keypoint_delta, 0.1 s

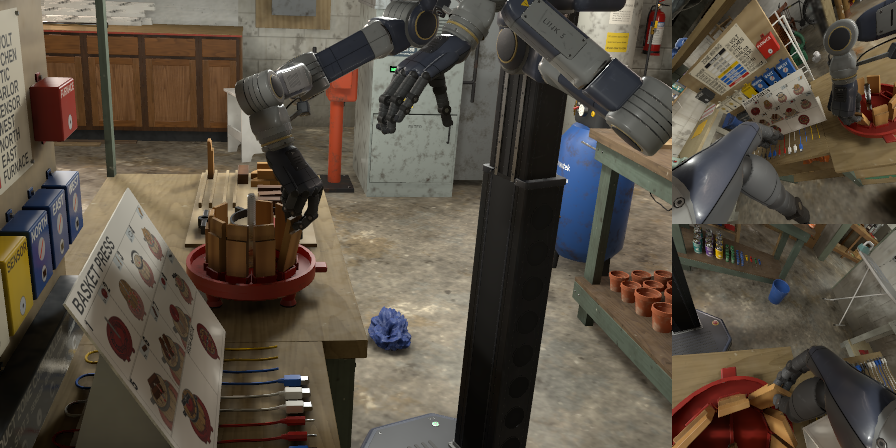R -57 452 1274, -16 97 17, 80 22 -56, 5, tips 14 35 124, 24 54 126, 7 56 125, -10 43 56, -22 42 51. L 135 237 1151, 0 100 0, 90 0 43, 96, tips 15 12 123, 21 -106 124, 4 -106 125, -13 -107 122, -28 -104 102. Base. Camera 621, 1 34 94, 100 -4 0

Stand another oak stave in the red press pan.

R496501504509504492501500497t502515495i498491497m499492496r500499500l501500500 L500500500500500500500500500 B500500500
